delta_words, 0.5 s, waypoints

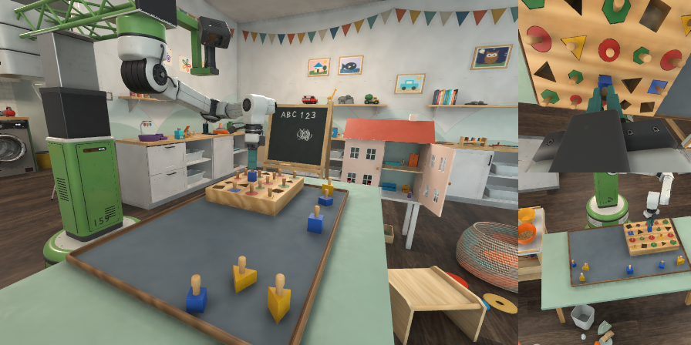R -20 190 880, 0 100 0, -12 0 -99, 12. Base. Camera 1050, 1 24 97, 100 -3 0

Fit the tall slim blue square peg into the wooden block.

R right 1 down 34 tipaway 0 close 12 B500500500
